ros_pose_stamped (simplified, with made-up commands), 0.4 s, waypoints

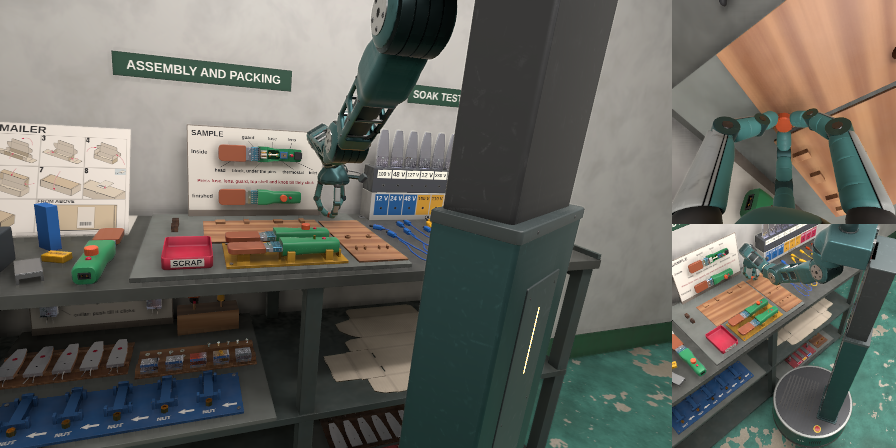R 553 -337 51, 0 0 -100, -6 100 0, 16, tips 0 -17 151, 14 8 151, -13 7 151. Base. Camera -313 537 357, 67 -70 -27, -70 -71 8
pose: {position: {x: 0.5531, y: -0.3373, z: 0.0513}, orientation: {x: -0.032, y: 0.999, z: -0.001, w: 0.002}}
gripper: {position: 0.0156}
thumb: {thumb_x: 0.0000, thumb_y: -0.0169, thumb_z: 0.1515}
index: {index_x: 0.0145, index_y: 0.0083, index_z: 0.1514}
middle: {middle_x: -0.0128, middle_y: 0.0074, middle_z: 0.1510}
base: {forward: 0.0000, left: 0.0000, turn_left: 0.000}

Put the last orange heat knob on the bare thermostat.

pose: {position: {x: 0.4604, y: -0.2217, z: 0.0978}, orientation: {x: -0.090, y: 0.996, z: 0.001, w: 0.000}}
gripper: {position: 0.0011}
thumb: {thumb_x: 0.0000, thumb_y: 0.0001, thumb_z: 0.1426}
index: {index_x: -0.0081, index_y: -0.0052, index_z: 0.1369}
middle: {middle_x: 0.0072, middle_y: -0.0046, middle_z: 0.1380}
